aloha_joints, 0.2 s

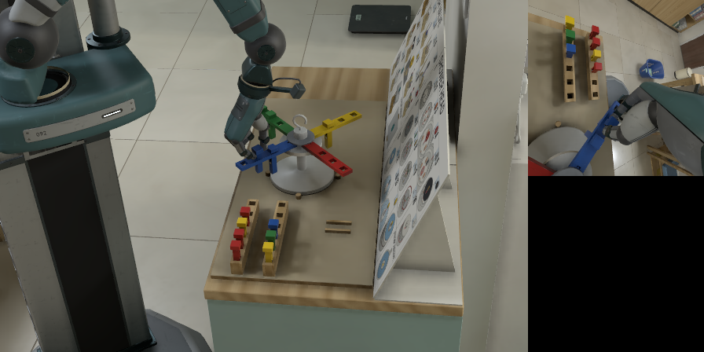R joints -67 37 117 43 148, 208 365 128, -19 37 -91, 7 -92 -38, 5, tips 16 33 124, 16 60 126, 7 45 63. Torso joints 734. Base. Camera 1473 -173 1061, -74 32 -59, 44 90 -6
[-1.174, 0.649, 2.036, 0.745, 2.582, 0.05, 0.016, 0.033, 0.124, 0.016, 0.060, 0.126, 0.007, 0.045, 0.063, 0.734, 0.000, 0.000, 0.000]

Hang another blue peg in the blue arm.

[-1.174, 0.649, 2.036, 0.745, 2.583, 0.00, 0.016, 0.034, 0.123, 0.016, 0.057, 0.125, 0.007, 0.045, 0.063, 0.734, 0.000, 0.000, 0.000]
